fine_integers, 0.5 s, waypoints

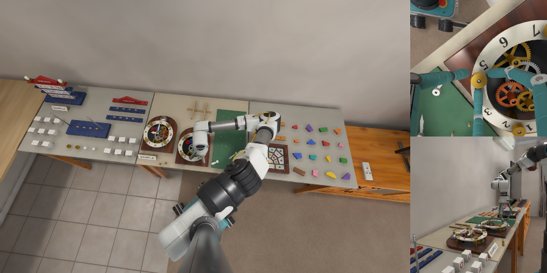R 301 -234 84, 0 0 -100, 94 -35 0, 33, tips 0 -23 199, 19 12 200, -20 11 200. Base. Head -39 67. Camera 19 -46 1229, 30 -24 -92, -62 -78 0
30076,-23395,8449,25828,17860,21,3277,0,-2287,19928,1943,1181,19988,-2000,1084,19977,0,0,0,-6742,11699

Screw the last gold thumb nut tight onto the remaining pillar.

30064,-23353,8438,26461,16958,16,878,0,-1695,20027,1202,734,19988,-1264,700,19976,6,-4,0,-6738,11697
